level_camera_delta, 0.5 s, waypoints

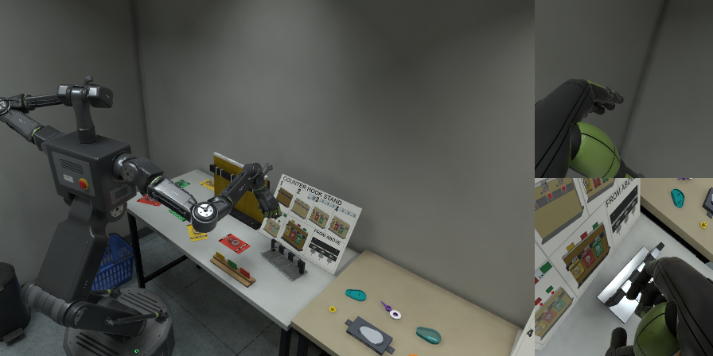R 49 899 1331, -9 97 23, 80 21 -56, 22, tips 16 21 106, 17 72 107, 6 44 74, -10 40 66, -21 39 60. L -778 555 1824, 56 51 65, 56 35 -75, 96, tips 15 12 123, 21 -106 124, 4 -106 125, -13 -107 122, -28 -104 102. Base. Camera 1829, 2 47 88, 100 -5 0

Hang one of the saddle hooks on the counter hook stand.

R584576391473527491501t500499500i500500500m500500500r500500500l500500500 L500500500500500500500 B500500500
